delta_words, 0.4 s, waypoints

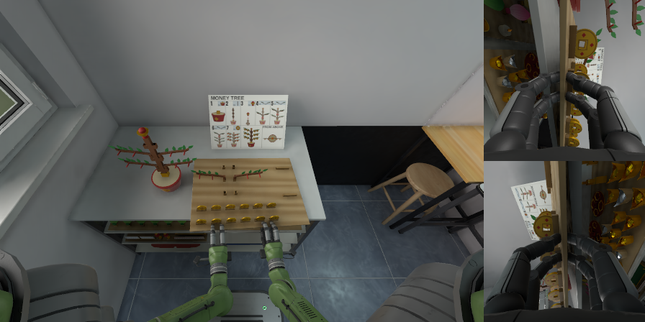R 110 857 312, -12 17 98, -9 98 -18, 1, tips 18 -10 145, 18 7 146, -18 8 146, -18 -10 146. L -103 832 291, -13 17 98, 9 -98 18, 1, tips 19 7 145, 18 -10 146, -18 -10 146, -18 7 145. Base. Head 0 52. Camera 881, 0 79 61, 100 0 0

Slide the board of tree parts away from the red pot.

R right 19 down 10 away 8 cw 3 tipright 3 close 1t500529482i500460470m500460469r500540471 L right 18 down 18 away 18 cw 3 tipright 3 close 1t500473483i500542469m500541470r500462472 B500500500
